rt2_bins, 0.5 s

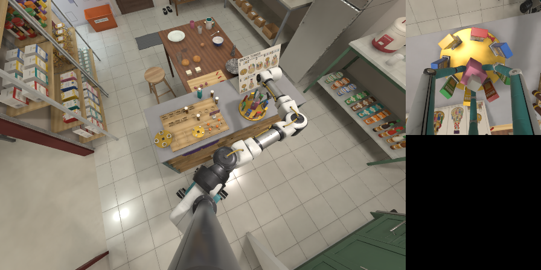R 121 -840 101, 1 2 -100, 91 41 1, 45, tips 0 -26 199, 26 16 199, -25 15 200. Base. Head -50 68. Camera 21 -58 1040, 24 -28 -93, -76 -65 0

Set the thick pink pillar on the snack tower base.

0 128 128 122 128 128 128 183 128 119 130 142 135 132 113 134 132 128 128 128 128 128
